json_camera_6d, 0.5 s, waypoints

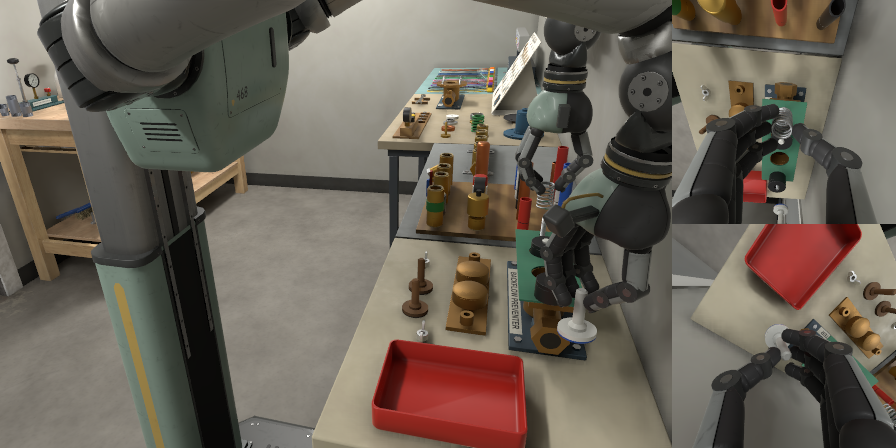R 276 75 560, -4 83 56, -49 -50 71, 8, tips 0 -12 144, 23 7 145, 0 13 147, -23 7 145. L 346 -70 822, 3 90 43, 96 9 -27, 22, tips 0 18 145, 23 -14 145, 0 -22 147, -23 -13 145. Base. Camera 468, -5 -91 -42
{"right": {"position": [0.276, 0.075, 0.560], "rotation": [-0.871, 0.248, -0.423, -0.489, -0.502, 0.713], "gripper": 0.008, "thumb": [0.000, -0.012, 0.144], "index": [0.023, 0.007, 0.145], "middle": [0.000, 0.013, 0.147], "ring": [-0.023, 0.007, 0.145]}, "left": {"position": [0.346, -0.070, 0.822], "rotation": [0.279, -0.417, 0.865, 0.960, 0.090, -0.266], "gripper": 0.022, "thumb": [0.000, 0.018, 0.145], "index": [0.023, -0.014, 0.145], "middle": [0.000, -0.022, 0.147], "ring": [-0.023, -0.013, 0.145]}, "base": [0.000, 0.000, 0.000]}

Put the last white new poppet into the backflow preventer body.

{"right": {"position": [0.283, 0.002, 0.620], "rotation": [-0.634, 0.357, -0.686, -0.768, -0.392, 0.507], "gripper": 0.000, "thumb": [0.000, -0.007, 0.142], "index": [0.023, 0.007, 0.145], "middle": [0.000, 0.005, 0.144], "ring": [-0.023, 0.007, 0.145]}, "left": {"position": [0.346, -0.070, 0.822], "rotation": [0.279, -0.415, 0.866, 0.960, 0.090, -0.266], "gripper": 0.007, "thumb": [0.000, 0.012, 0.143], "index": [0.023, -0.014, 0.145], "middle": [0.000, -0.011, 0.144], "ring": [-0.023, -0.014, 0.146]}, "base": [0.000, 0.000, 0.000]}
